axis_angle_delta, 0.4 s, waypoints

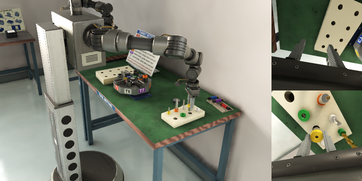R 514 -489 94, 0 0 -100, 42 91 0, 32. L 441 398 232, 0 0 -100, -3 -100 0, 58. Base. Camera -513 -1501 889, 48 75 -45, 84 -54 0

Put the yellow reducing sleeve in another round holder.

right position: -1.9 7.2 9.6; rotation: 0.68 0.70 -0.22 0.1; gripper: 0.0
left position: 0.0 0.1 0.0; rotation: -0.56 -0.83 0.08 0.1
base: 0.0 0.0 0.0
